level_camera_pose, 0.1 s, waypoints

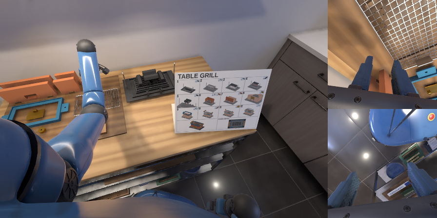R 242 749 17, 0 100 0, -97 0 23, 94. L -408 577 604, -29 96 2, -39 -9 -92, 38. Base. Camera 1529, 0 81 59, 100 0 0
R560687254500600500403500523094 L398644401471596502461491408038 B500500500

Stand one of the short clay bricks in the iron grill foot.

L376632404460592496501496400038 B499501500
